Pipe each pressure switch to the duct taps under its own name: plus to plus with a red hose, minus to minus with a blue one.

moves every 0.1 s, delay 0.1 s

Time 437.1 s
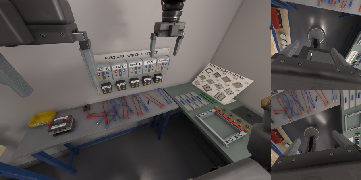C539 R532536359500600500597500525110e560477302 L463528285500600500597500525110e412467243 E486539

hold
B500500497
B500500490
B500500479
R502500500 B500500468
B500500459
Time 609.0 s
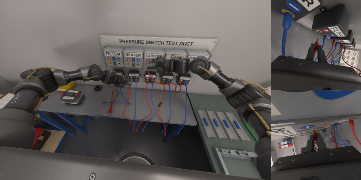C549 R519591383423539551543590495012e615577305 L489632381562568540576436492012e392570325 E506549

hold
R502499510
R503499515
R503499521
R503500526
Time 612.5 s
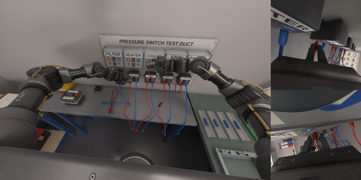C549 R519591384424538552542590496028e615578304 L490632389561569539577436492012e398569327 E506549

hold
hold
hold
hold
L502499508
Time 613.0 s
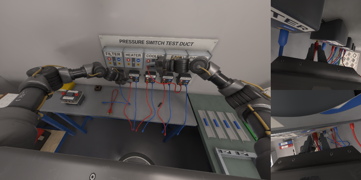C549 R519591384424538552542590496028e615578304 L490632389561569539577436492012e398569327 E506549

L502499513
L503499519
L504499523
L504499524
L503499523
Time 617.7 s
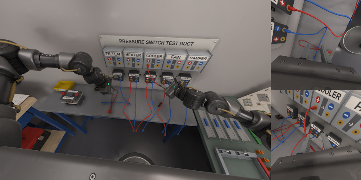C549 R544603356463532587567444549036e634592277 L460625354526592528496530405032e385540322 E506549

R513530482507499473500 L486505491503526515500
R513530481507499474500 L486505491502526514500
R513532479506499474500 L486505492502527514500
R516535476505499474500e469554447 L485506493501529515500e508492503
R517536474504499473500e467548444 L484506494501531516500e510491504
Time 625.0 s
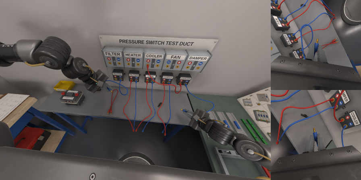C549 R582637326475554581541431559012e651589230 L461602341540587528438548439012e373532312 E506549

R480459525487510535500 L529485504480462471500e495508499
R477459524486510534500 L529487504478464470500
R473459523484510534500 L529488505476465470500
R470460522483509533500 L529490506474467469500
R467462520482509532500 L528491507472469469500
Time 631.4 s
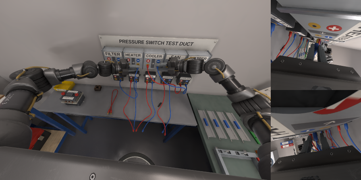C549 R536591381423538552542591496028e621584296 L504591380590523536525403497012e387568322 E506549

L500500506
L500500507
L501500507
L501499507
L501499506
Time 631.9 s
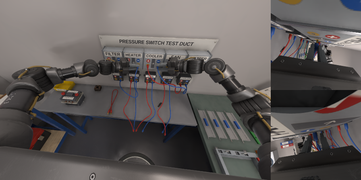C549 R536591381423538552542591496028e622584296 L504591383590523536525403497012e389568323 E506549

hold
hold
hold
hold
hold
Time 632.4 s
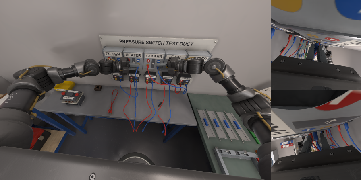C549 R536591381423538552542591496028e622584296 L504591384591523536525403497012e390568324 E506549

hold
R501501502
hold
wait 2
L501499508
L502499514
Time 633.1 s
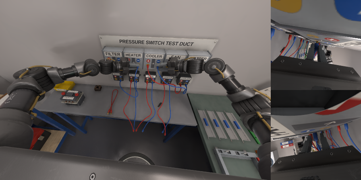C549 R537591382423538552542591496028e621584297 L504591384591523536525403497012e390568324 E506549

L502499519
L503499523
L503499525501497500500
L503499525
hold
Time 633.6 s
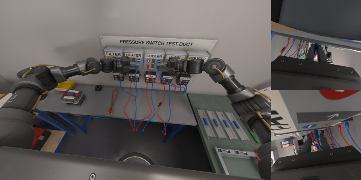C549 R537590382423538552542591496028e622584299 L505591388591524533526403497012e393568327 E506549

L502499523
L502499515
L501499507e497499499
L501499501e495498498
L500499497
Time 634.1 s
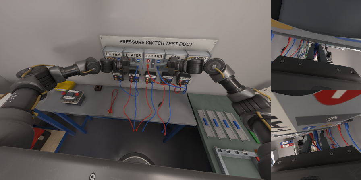C549 R537591382423538552542591496028e622584297 L505591387591524535526404498012e391568326 E506549

L500499496
hold
hold
L500499498500500500500 B500500500
hold
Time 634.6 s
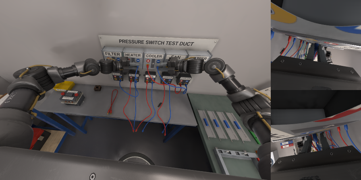C549 R537591382423538552542591496028e621584296 L504591385590523537526403497012e390567323 E506549

hold
hold
L500499499
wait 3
L500499499500500500516
hold
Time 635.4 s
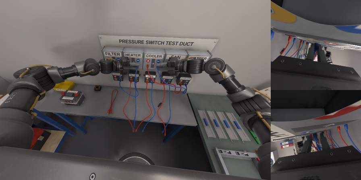C549 R537591382423538552542591496028e621584296 L504591385590523537526403497012e390567324 E506549

hold
hold
hold
R503498497 L497500498
R508495492 L493498494
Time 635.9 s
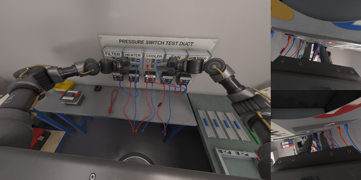C549 R537591382423538552542591496028e621584296 L504590385590523537526403497028e390567324 E506549

R513491481502500499500 L487496488500501500500
R518487468505498496500 L480494483
R516486459515494489500 L476493475504503504500
R509488455527489479500 L473493467509506510500
R500494457536486472500 L474495462516511517500
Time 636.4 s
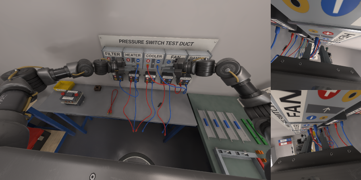C549 R543586370424538553548588506028e630582288 L497589379590524536528404495028e381566319 E506549

R496497462539484468500 L475499461520516522500e477466485
R494502471539483467500 L476503462523520524500
R493506479539483466508 L477507463523523524494
R492512486538483465500 L477510464523525523500
R490517491537483465500 L477512465523527523500
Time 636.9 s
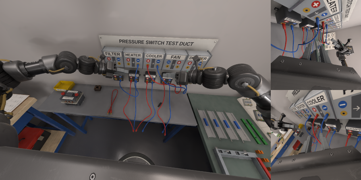C549 R542586353431541560572528564028e638580280 L484588360586545523551427454028e370552312 E506549

R488524492536482464500 L476515467522529521500
R487531491535482463500 L476517469521530520500e497479495
R486538487534483463500 L476520473520532519500
R485544482532483463500 L477522476518534518500
R486548478529484465500e488540482 L478524481516534516500
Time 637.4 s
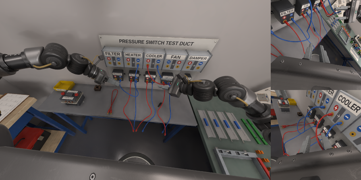C549 R536598348438543566539444573036e634588280 L472596344573568506535470411022e367541308 E506549

R487548475526485468500 L480524485514532513500
R488548474523487471500 L481525489512531511500
R488546473521487473500 L482525492510530509500
R490545473520488474500 L483524495509529508500
R491545472519488475500 L484526497508529508500e518493514
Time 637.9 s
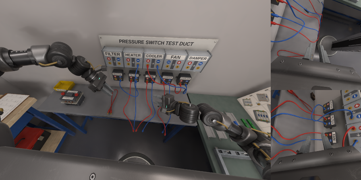C549 R529623336445545570482411542036e627612265 L462609336554583488484496401022e372538311 E506549

R492545470518489475500 L485527498507529507500
R493545468518489475500 L485528499506530506500
R495546465518488473500 L484530501505532505500
R495548463519487471500e470518429 L483532502504534505500
R496552462520486469500e473510435 L484535503502536504500
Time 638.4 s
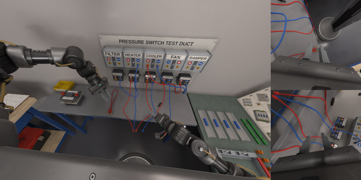C549 R525646320450545574439421507036e612634231 L454622336535590474436503423022e381537319 E506549

R497555462521485467500e477504444 L486537504501538503500
R498562466521485466500e480502457 L486539505499540502500
R498568474519486467500e481503475 L488538505498539501500e546520521
R496572485515489473500 L491536504496536501500e542527519
R494571496509492482500 L494534502495531500500e539529515
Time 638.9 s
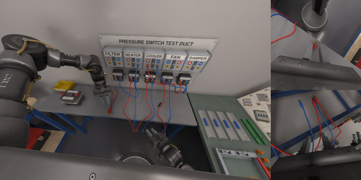C549 R523676303457546578410470468036e600637206 L446641338508591460402500479022e402542330 E506549

R492564504504496491500 L496531501496521500500e532524509
R492554508 L498529500499510500500e518520506
R494536508 L499522500
R496523507 L499516500
R497512505 L499508500500500500500e500510500
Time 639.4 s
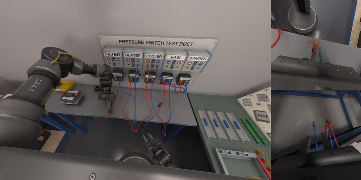C549 R520706304459546579409488460036e588642212 L444657338495589455401499510022e415554334 E506549

R499505503 L500503500e498508499
Le497506499
hold
hold
hold
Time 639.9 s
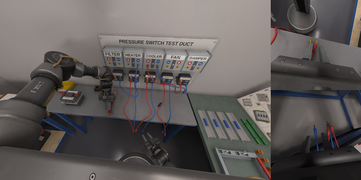C549 R519709305459546579409488460036e586643214 L444659338495589455401499510022e415558334 E506549

R500500500
hold
hold
hold
R499499499
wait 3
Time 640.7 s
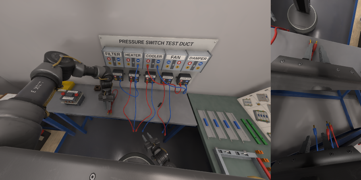C549 R519708305459546579409488460036e587643214 L444659338495589455401499510022e415557334 E506549

L498502493503505499491
L496506486506509498500
R500500500 L495511483507510498500
L496516486506508498500
L498519492503505499500
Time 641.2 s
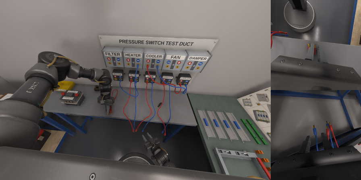C549 R519708305459546579409488460036e587643214 L443662333492592462402500521013e410557333 E506549

L500518498
L501514500e500516498
L500509500e498514498
L499505499e496509497
L499501500501500500540e498502499
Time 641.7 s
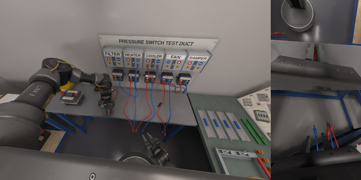C549 R519708305459546579409488460036e587643214 L442669332492593464403501524013e409564332 E506549

L500500500500500500540
L501500500500500500540
L501500500500500500540
L500500500
hold
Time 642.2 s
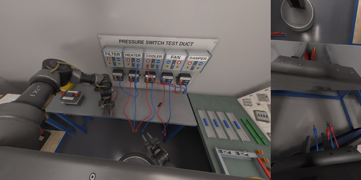C549 R519709305459546579409488460036e586643214 L442669332491593464403500524066e409565332 E506549

L500498500
L500491501
L501483503
L502479508
L503479512500500500462
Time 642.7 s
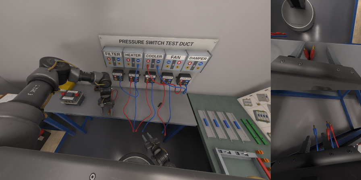C549 R519708305459546579409488460036e587643214 L443665333492593464403501524070e408562332 E506549

L504484515
L504491514
L502497509
L501499504
hold
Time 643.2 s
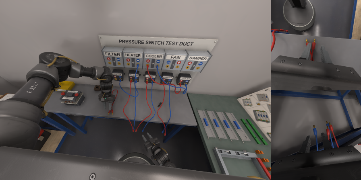C549 R519709305459546579409488460036e586643214 L444659339492593464403500524032e411558333 E506549

L500500500
hold
hold
hold
R497505509 L500502495500499500490
R493510517 L500504490501498500500
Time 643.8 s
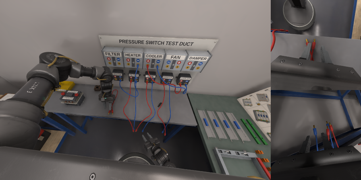C549 R519709305459546579409488460036e586643214 L444659339492593464403500524032e411558333 E506549

R491512522 L500510489501498500500
R491511520 L500516491500498500500
R492508515 L500519495
R495506510 L501517499
R497504506 L501513500
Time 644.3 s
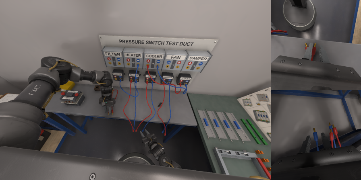C549 R515714314459546579409488460036e580645222 L444666335493593464402500521022e410562332 E506549

L500509500
hold
L499501500
L495500501
L491500503
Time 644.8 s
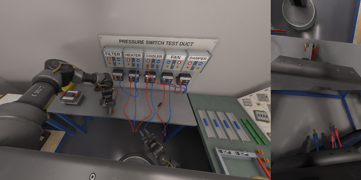C549 R514715316459546579409488460036e579646224 L444669335493593464402500521022e411565332 E506549

R500500500 L492500505
L496499508
L500499509
L502500509
L502500507
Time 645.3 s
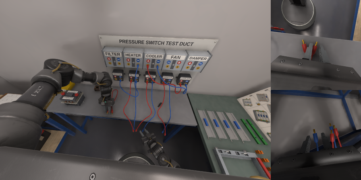C549 R515715316459546579409488460036e579646224 L442669338493593464402500521022e411565332 E506549

L501500504
L500500502
hold
hold
R500500500500500500464 L500500500500500500478
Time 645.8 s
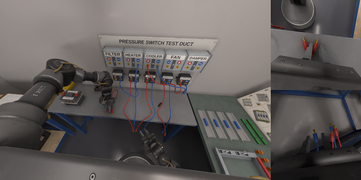C549 R515715316459546579409488460036e579646224 L442669340493593464402500521022e412565333 E506549

hold
hold
hold
hold
hold
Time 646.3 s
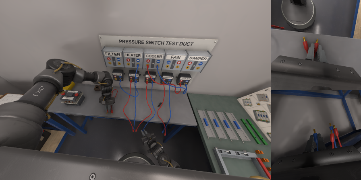C549 R514715316459546579409488460012e579646224 L442669340493593464402500521012e412565333 E506549

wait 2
R500493498 L500493498
R500483495 L500486494501499501500
R500468491499500502500 L499478482
R499454488498502506500 L498474467e475482495
R499439488494506514500 L495478448e468486491
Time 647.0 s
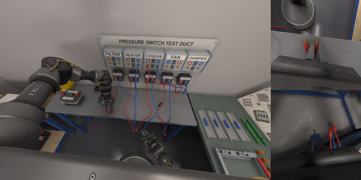C549 R514708314459546578409487460012e582645221 L442665337492593465402499520012e409562332 E506549

R499429488489510522500 L494484435500499500500e467491488
R500425492484512529500 L496481442501493499500
R501426496482514533500 L500473461503484499500
R503433502479516535500 L505471490504470499500
R503438507477517537500 L508472512506458498500
